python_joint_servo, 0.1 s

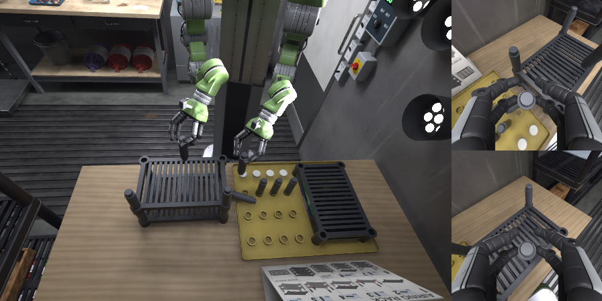R joints -24 -25 65 90 105 119 -92, 531 -149 328, 62 -33 -71, -48 -88 -1, 23, tips 18 -20 147, 18 20 147, -18 22 147, -18 -22 147. L joints -6 -43 77 84 45 -92 94, 527 75 292, 60 -37 -71, -53 -85 -1, 24, tips 18 20 146, 18 -20 146, -18 -22 146, -18 22 147. Torso joints 832. Base. Camera 1022 53 947, -61 -5 -79, -17 98 7
right.servo_j([-0.424, -0.443, 1.139, 1.565, 1.835, 2.082, -1.604])
right.gripper.move(0.023)
right.move_thumb(0.018, -0.020, 0.147)
right.move_index(0.018, 0.020, 0.147)
right.move_middle(-0.018, 0.022, 0.147)
right.move_ring(-0.018, -0.022, 0.147)
left.servo_j([-0.104, -0.748, 1.347, 1.470, 0.793, -1.606, 1.643])
left.gripper.move(0.024)
left.move_thumb(0.018, 0.020, 0.146)
left.move_index(0.018, -0.020, 0.146)
left.move_middle(-0.018, -0.022, 0.146)
left.move_ring(-0.018, 0.022, 0.147)
torso.move(0.832)
base.move(0.000, 0.000, 0.000)

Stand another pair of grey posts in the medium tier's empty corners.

right.servo_j([-0.308, -0.442, 1.131, 1.556, 1.827, 2.079, -1.594])
right.gripper.move(0.024)
right.move_index(0.018, 0.020, 0.146)
right.move_middle(-0.018, 0.013, 0.144)
right.move_ring(-0.018, -0.012, 0.144)
left.servo_j([-0.258, -0.833, 1.362, 1.550, 0.660, -1.570, 1.793])
left.move_index(0.018, -0.020, 0.147)
left.move_middle(-0.018, -0.012, 0.143)
left.move_ring(-0.018, 0.012, 0.144)
